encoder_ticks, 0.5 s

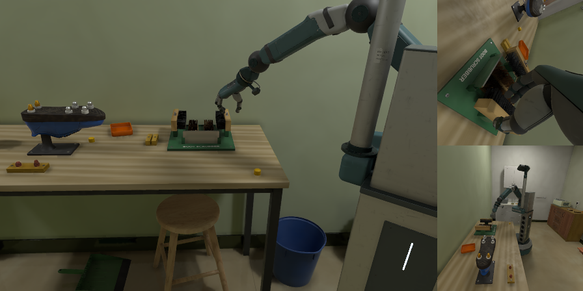R joints -88 42 81 17 -40, 97 695 153, 39 15 -91, -48 87 -7, 40, tips 15 19 125, 21 74 126, 4 74 126. Torso joints 588. Base. Camera -888 27 522, 74 54 -40, 60 -80 2
1049,2527,2969,2241,1591,40,15,19,125,21,74,126,4,74,126,588,0,0,2048

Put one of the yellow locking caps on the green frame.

991,2358,3255,2139,1815,38,15,20,125,21,73,126,4,73,126,588,0,0,2048
